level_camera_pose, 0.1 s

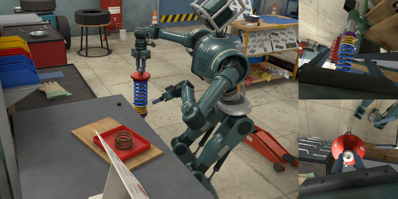R -38 619 1682, 0 100 0, 74 1 -67, 30. L 78 759 1584, -61 59 53, -65 1 -76, 105. Base. Camera 1602, 1 43 90, 100 -2 0
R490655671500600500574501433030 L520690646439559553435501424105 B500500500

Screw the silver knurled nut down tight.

R490655671500600501573501432021
